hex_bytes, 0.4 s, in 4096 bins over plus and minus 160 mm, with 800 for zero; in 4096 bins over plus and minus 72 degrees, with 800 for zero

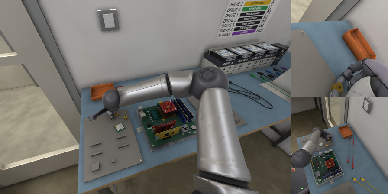R -165 479 403, 0 100 0, -46 1 89, 4, tips 15 26 90, 16 48 92, 5 37 53, -9 37 47. Base. Head -30 42. Camera 477, 0 67 74, 100 0 0

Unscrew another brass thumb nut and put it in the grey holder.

800800800800800800F907F97C581A7F4854839800800800800800800800800800800800
